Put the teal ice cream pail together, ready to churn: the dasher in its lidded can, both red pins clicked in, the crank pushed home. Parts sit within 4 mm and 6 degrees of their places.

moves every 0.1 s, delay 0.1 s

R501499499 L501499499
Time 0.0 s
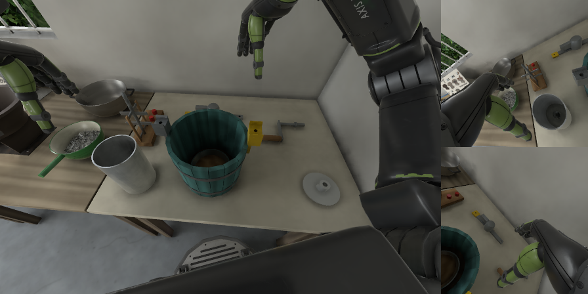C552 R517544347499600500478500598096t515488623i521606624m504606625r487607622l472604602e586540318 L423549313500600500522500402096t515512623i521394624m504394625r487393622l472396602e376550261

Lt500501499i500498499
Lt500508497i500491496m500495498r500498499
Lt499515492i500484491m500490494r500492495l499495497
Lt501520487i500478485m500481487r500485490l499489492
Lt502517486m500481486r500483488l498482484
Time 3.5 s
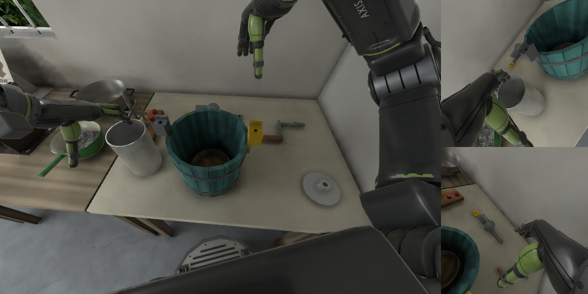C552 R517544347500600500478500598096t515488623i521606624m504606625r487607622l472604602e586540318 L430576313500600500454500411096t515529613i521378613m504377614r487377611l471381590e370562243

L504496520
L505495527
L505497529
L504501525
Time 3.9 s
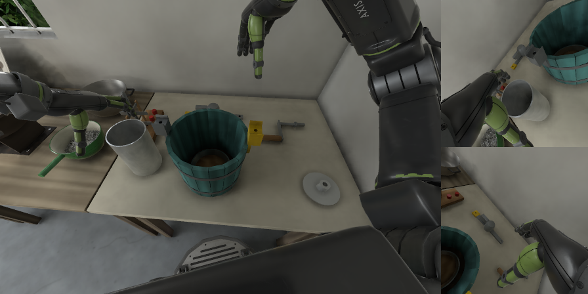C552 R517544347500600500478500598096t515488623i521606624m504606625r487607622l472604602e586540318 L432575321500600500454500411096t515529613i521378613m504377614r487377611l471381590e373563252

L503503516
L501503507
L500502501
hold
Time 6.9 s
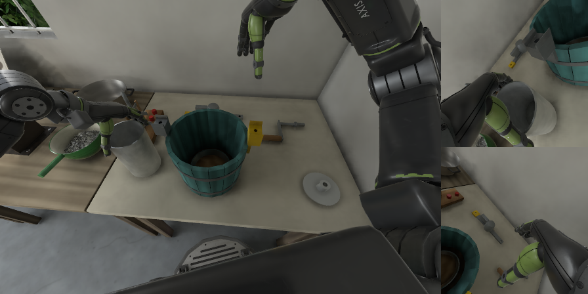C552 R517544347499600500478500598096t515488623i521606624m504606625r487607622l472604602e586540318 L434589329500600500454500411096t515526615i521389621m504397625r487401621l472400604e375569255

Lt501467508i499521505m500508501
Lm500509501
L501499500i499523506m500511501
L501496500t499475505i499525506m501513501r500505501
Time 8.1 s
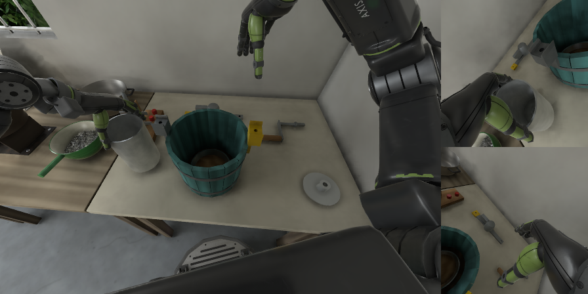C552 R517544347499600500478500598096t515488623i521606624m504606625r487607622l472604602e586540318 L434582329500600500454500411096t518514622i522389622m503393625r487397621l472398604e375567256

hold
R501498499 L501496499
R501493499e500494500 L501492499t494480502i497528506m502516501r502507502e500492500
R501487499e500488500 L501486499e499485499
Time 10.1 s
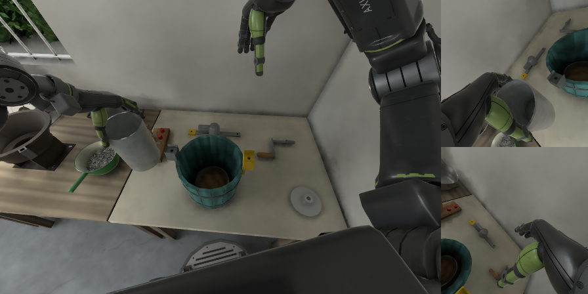C552 R518542347499600500478500598096t515488623i521606624m504606625r487607622l472604602e585539318 L434581328500600500454500411096t516514622i522390622m504392625r488397622l472398604e376566257

R501481499e501481500 L501480498t495482502i497530506e500480500
R501485499e501484500 L501485499e500482499
R501492499e502492500 L500491499
hold
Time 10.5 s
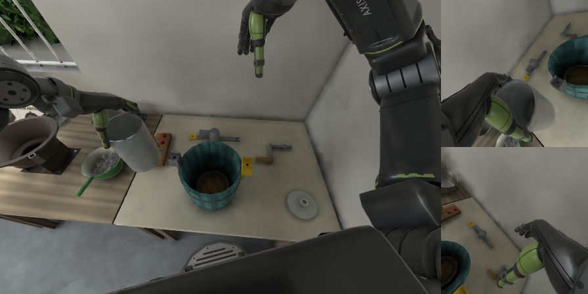C552 R518544346500600500478500598096t515488623i521606624m504606625r487607622l472604602e586539318 L434582328500600500454500411096t516514622i522390622m504392625r488397622l472398604e375566256

hold
hold
hold
L501497499
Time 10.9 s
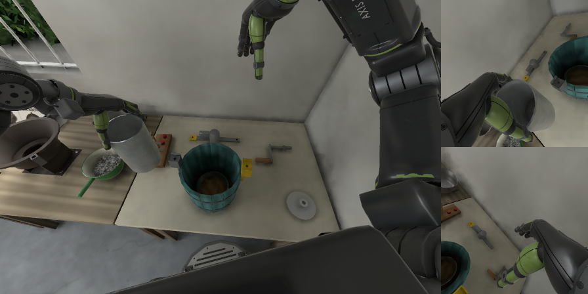C552 R518544346499600500478500598096t515488623i521606624m504606625r487607622l472604602e586540318 L434583328500600500454500411096t516514622i522390622m504392625r488397622l472398604e375567256

L502494499t496481502r502507501
L504489499
L507479498
L511467498
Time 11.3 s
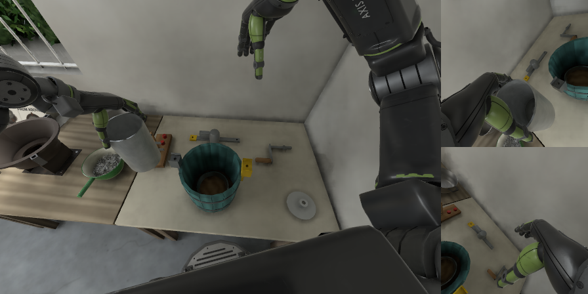C552 R518544346500600500478500598096t515488623i521606624m504606625r487607622l472604602e586540318 L434581328500600500454500411096t517514622i522390622m504392625r488397622l472398604e376566257

R501499498 L517463497
L526466496
L536476496
L544487495
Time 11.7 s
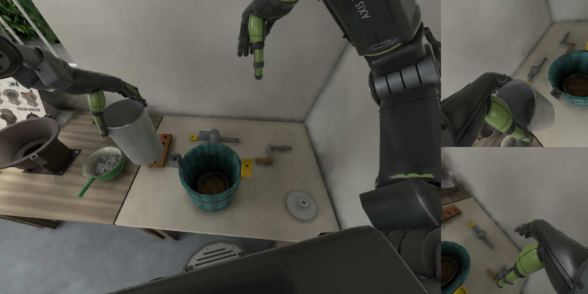C552 R518544346500600500478500598096t515488623i521606624m504606625r487607622l472604602e586540318 L442567327500600500454500411096t517514622i522390622m504392625r488397622l472398604e380560265

L549494493i496531506
L550497493
L551498493500501499500
L551499493
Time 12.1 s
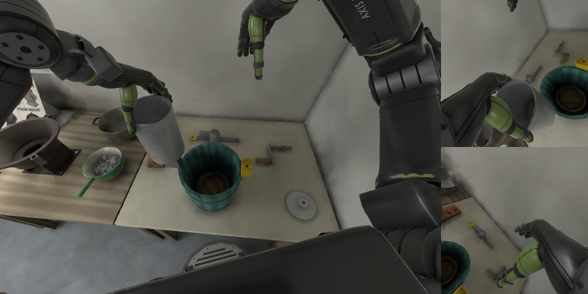C552 R518544346500600500478500598096t515488623i521606624m504606625r487607622l472604602e586540318 L462565325499600500454500411096t517514622i522390622m504393625r488397622l472398604e389556278

L548504493
L545512493i497530506
L538519494
L530525495e520510511
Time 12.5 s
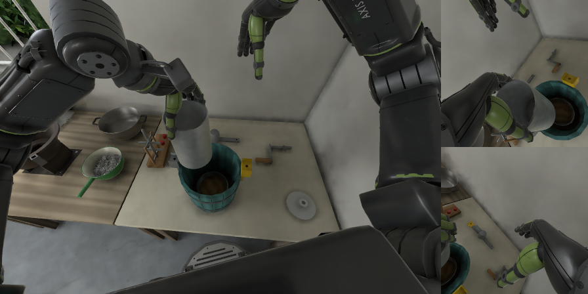C552 R518544346499600500478500598096t515488623i521606624m504606625r487607622l472604602e586540317 L483568322500600500453500412096t517514622i521390622m504393625r488397622l472398604e403555290

L520524496e513509506
L509517496
L502509497
L500502498
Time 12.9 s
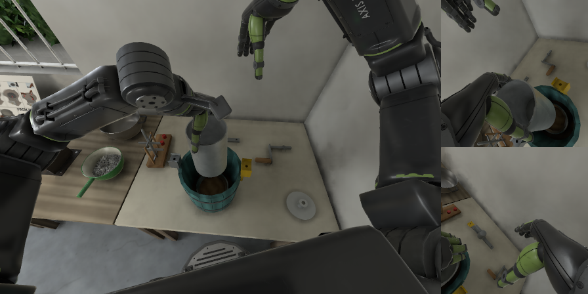C552 R517544346499600500478500598096t515488623i521606624m504606625r487607622l472604602e585540317 L493578321500600500453500412096t517514622i521390622m504393625r488397622l472398604e409559293

hold
hold
hold
hold
hold
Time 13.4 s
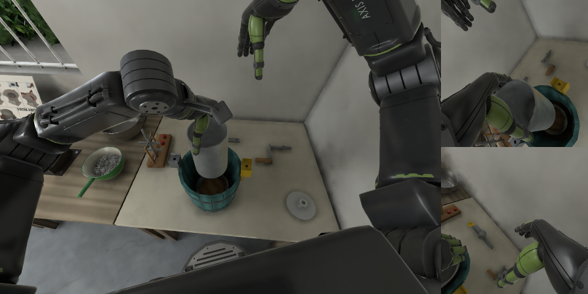C552 R518544346499600500478500598096t515488623i521606624m504606625r487607622l472604602e586540317 L493579321500600500453500412096t517514622i521390622m504393625r488397622l472398604e409560293

L498498498
hold
hold
hold
L499504498t494480502i498530506m502516502
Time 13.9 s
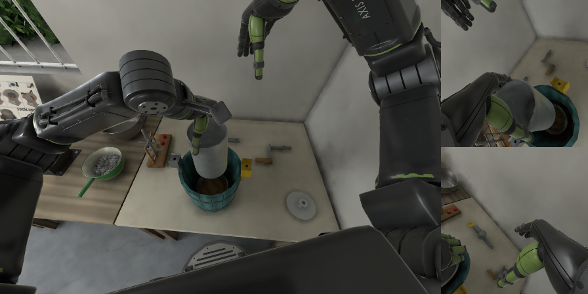C552 R518544346499600500478500598096t515488623i521606624m504606625r487607622l472604602e586540317 L493579321500600500453500412096t517514622i521390622m504393625r488397622l472398604e409560293

L499511498500500501500
L499521498499500501500
L500530498499500501500
L500536497499500501500
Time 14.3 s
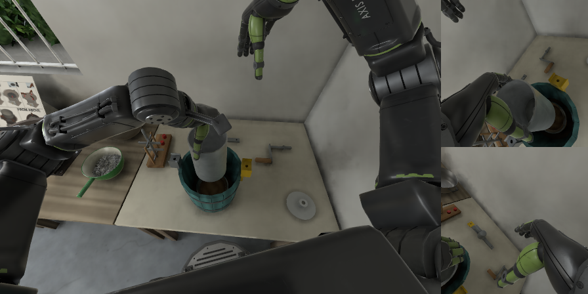C552 R518544346499600500478500598096t515488623i521606624m504606625r487607622l472604602e586540317 L493587321499600499453499412096t517514622i522390622m505392626r488397622l472398604e409563292

L499538497
L499539497500500501500
L499539497
L499536498
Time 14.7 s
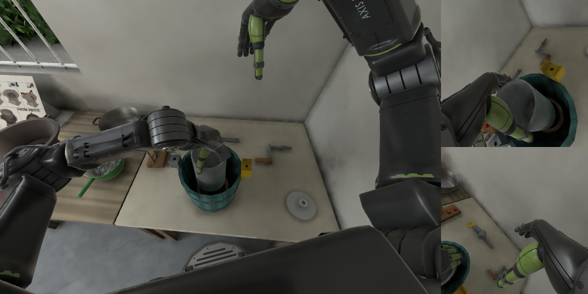C552 R518544346499600500478500598096t515488623i521606624m504606625r487607622l472604602e586540317 L493605320498600499453498412096t517514622i522390622m505392626r488397622l472398604e408574289

L499534499e496518491
L499526499e498512494
L500516498e499508496
L500511498e499507496
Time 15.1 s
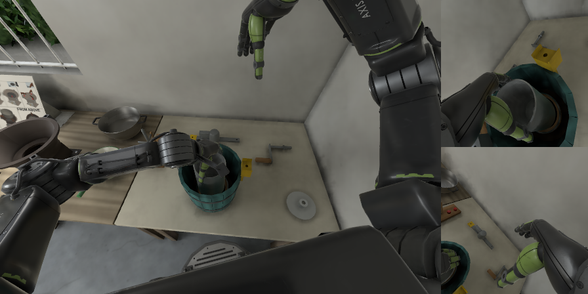C552 R518544346499600500478500598096t515488623i521606624m504606625r487607622l472604602e586539317 L493618320498600499453498411096t517514622i522390622m505392626r488397622l472398604e406581286

L499510498e499504497
L499509499
L500508499
L499507498
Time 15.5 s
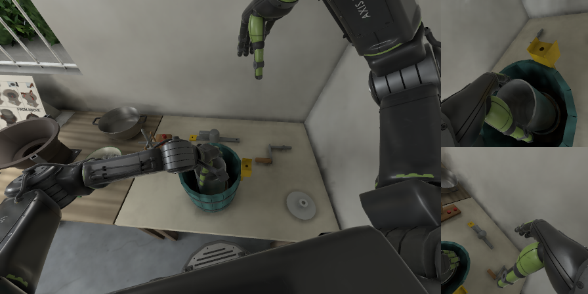C552 R518544346499600500478500598096t515488623i521606624m504606625r487607622l472604602e586540318 L493623321498600499454498411096t517514622i522390622m505392626r488397622l472398604e406584284

L499503498
hold
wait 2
L499498499500500500500
hold
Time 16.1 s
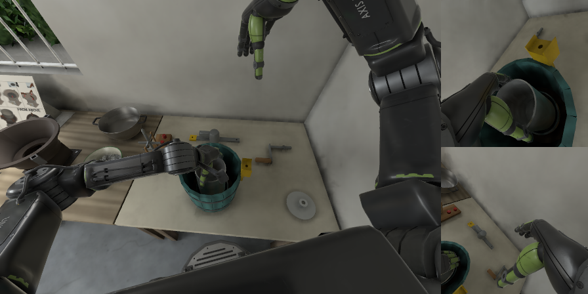C552 R518544346499600500478500598096t515488623i521606624m504606625r487607622l472604602e586540318 L493624321498600499454498411096t517514622i522390622m505392626r488397622l472398604e406585284

hold
hold
Lt496480502m500517501
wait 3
Lt498486503i498521505m501512501r501505501
Lt499496501i499506502m500503500r500501500
Lt500501500i500499500m500499500r500499500l500499499
Lt500502499i500496498m500496498r500496500l500496498
Lt500503499i500496497m500495497r500493498l500494496
Lt499510494i499487489m500486490r500489494l500488492
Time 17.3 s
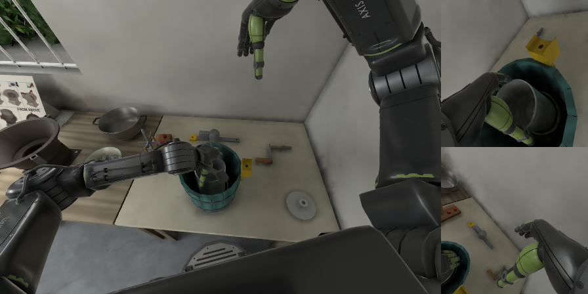C552 R518544346499600500478500598096t515488623i521606624m504606625r487607622l472604602e586540318 L493624321498600499454498411096t517519621i522387621m504391625r488395622l471397603e406585284

Lt498513491m500490493l501492494
L500500499t498507494i499495496m500494495r500491494l500492494
Lt498500498i500503503r500494496
Lt499497501m500501500
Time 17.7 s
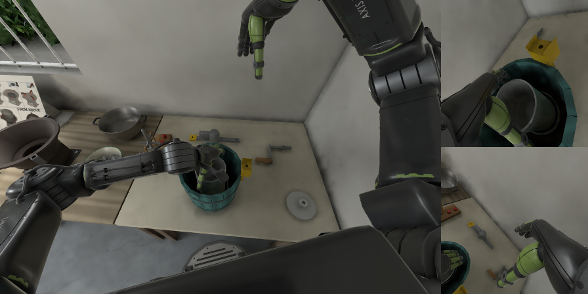C552 R518544346499600500478500598096t515488623i521606624m504606625r487607622l472604602e586540318 L493624321498600499454498411096t516530614i521376611m504379617r488384616l472386595e406585284

Li500503503r500498499l500499499
Lt500499501
hold
L499497498
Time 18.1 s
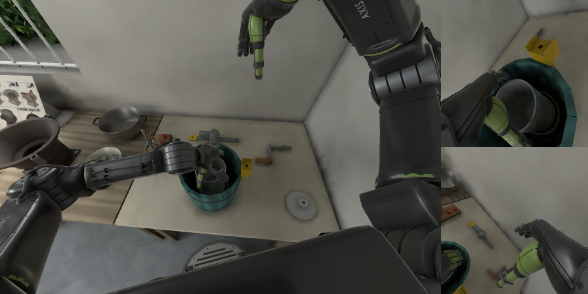C552 R518544346499600500478500598096t515488623i521606624m504606625r487607622l472604602e586540318 L493624321498600499454498411096t515526615i521380616m504380617r488380613l472384593e406585284

L499493498
L499486499
L499479500
L500476499499500500500
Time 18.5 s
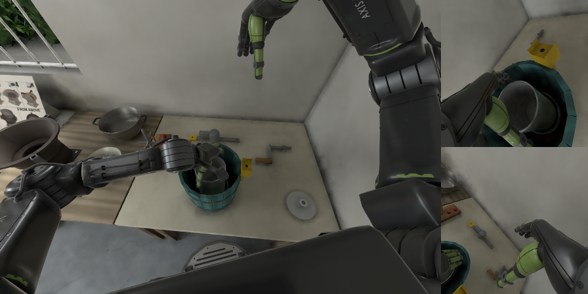C552 R518544346499600500478500598096t515488623i521606624m504606625r487607622l472604602e586540318 L493620320498600499454498411096t515526615i521380616m504380617r488380613l472384593e406584284

L500477499
L500482499
L500489499
hold
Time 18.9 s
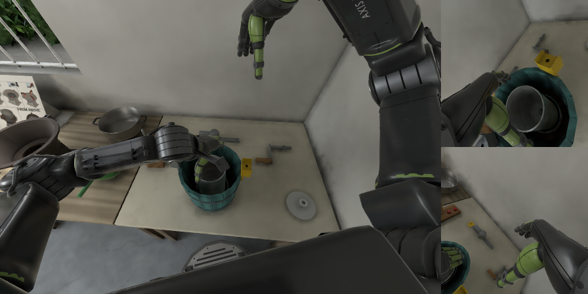C552 R518544346499600500478500598096t515488623i521606624m504606625r487607622l472604602e586540318 L493612320498600498453498412096t515526615i521380616m504380617r488380613l472384593e407579287

L499498499
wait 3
Lt500498501i500503502m500501501r500503501
Lt501494504i501507505m501505504r499522505l501509506
Lt502491506i502512507m501509506r501565491l503541513
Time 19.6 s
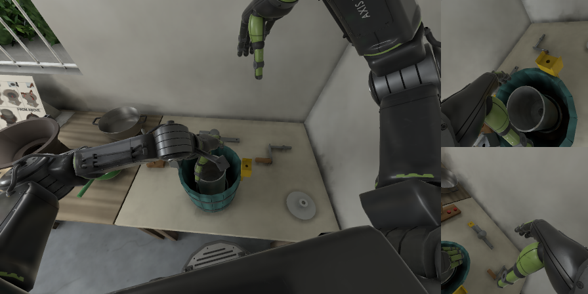C552 R518544346499600500478500598096t515488623i521606624m504606625r487607622l472604602e586540318 L493612320498600498453497412096t515525616i521382617m504381617r488382614l472384593e407578287

Lt502489506i502511506m502512507r502574463l506570494
Lt503492504r503553453l506565462
Lt499495502l505535457
Lr501503487l502508473
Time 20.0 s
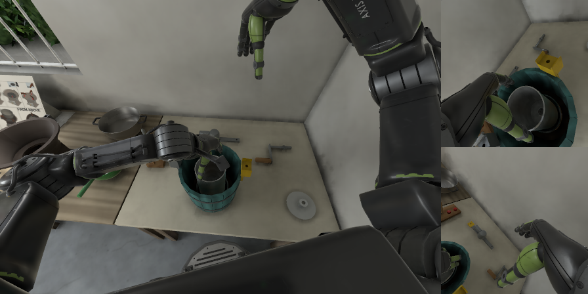C552 R518544346499600500478500598096t515488623i521606624m504606625r487607622l472604602e586540318 L493612320498600498454497412096t517514622i523393624m506393625r490459577l479460578e407578287

hold
Lr500500495l500500496
L499498499t499489501i500508501m500507500r500499495
L495496501t500483501i500516501m500513500
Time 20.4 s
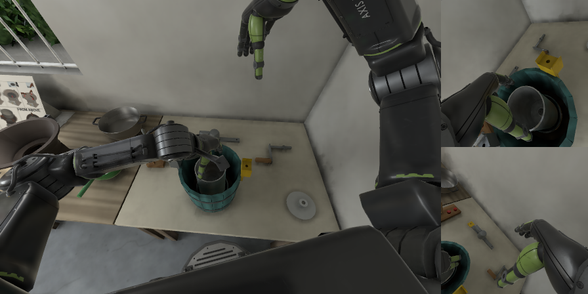C552 R518544346499600500478500598096t515488623i521606624m504606625r487607622l472604602e586540318 L493612320498600498453497412096t515512623i523394624m506393625r490460568l479461561e407579287

L488493505t500484501i500515501m500513500
L477487512501500500500t500487500i500513500m500513500
L466481518t500486500i500513500m500513500
L459480521t500486500i500512500m500512500
